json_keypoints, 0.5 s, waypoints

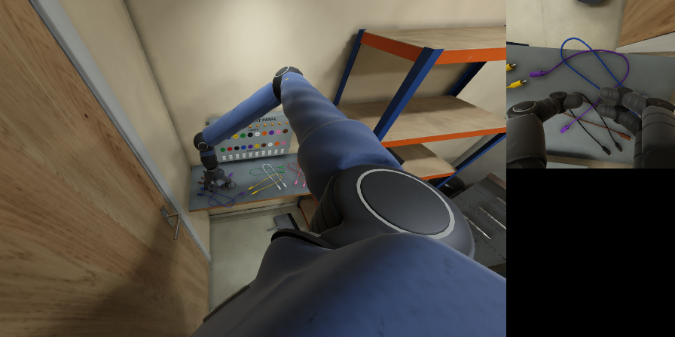R 703 -350 78, 1 -7 -100, 55 83 -6, 23, tips 0 -23 159, 15 22 160, -15 22 160. Base. Head -44 46. Camera 115 -64 910, 49 -48 -73, -70 -72 0
{"arm": {"points": [701.8, -340.8, 198.0, 691.0, -367.5, 79.6, 714.6, -331.9, 77.1], "thumb": [0.0, -23.2, 158.6], "index": [15.2, 22.1, 160.1], "middle": [-15.2, 22.3, 160.3]}, "base": [0.0, 0.0, 0.000], "head": [-0.772, 0.809]}

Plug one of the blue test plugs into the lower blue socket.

{"arm": {"points": [749.7, -281.0, 195.1, 766.5, -309.6, 77.8, 752.3, -269.2, 73.8], "thumb": [0.0, -23.1, 158.6], "index": [15.2, 22.6, 160.8], "middle": [-15.2, 22.2, 160.4]}, "base": [-0.1, 0.1, 0.000]}
